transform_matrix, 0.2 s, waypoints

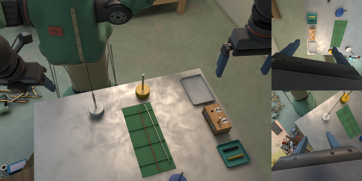R 617 16 1124, -31 16 -94, 16 98 11, 64. L 665 564 1204, 0 0 -100, 0 -100 0, 110. Camera 1073 262 1657, -62 4 -78, 7 100 0
right matrix: -0.937 0.156 -0.313 0.617 0.112 0.981 0.156 0.016 0.331 0.111 -0.937 1.124; gripper: 0.064
left matrix: 1.000 0.001 -0.002 0.665 0.001 -1.000 -0.001 0.564 -0.002 0.001 -1.000 1.204; gripper: 0.110

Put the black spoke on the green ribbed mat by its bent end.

right matrix: -0.867 0.235 -0.440 0.607 0.142 0.962 0.235 0.031 0.478 0.141 -0.867 1.120; gripper: 0.054
left matrix: 1.000 0.001 -0.001 0.665 0.001 -1.000 0.000 0.565 -0.001 0.000 -1.000 1.204
